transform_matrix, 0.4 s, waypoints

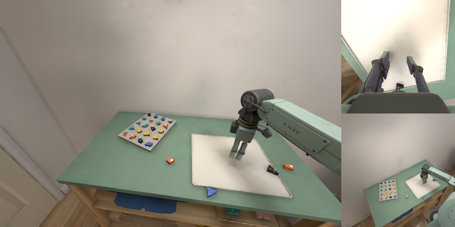R 643 -228 64, 0 0 -100, 95 -30 0, 45. Base. Camera 245 10 492, 84 10 -54, 11 -99 0
matrix: 0.301 0.954 -0.001 0.643 0.954 -0.301 0.000 -0.228 0.000 -0.001 -1.000 0.064; gripper: 0.045
base: 0.000 0.000 0.000

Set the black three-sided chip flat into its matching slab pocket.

matrix: 0.403 0.915 0.003 0.612 0.915 -0.403 -0.007 -0.346 -0.005 0.006 -1.000 0.060
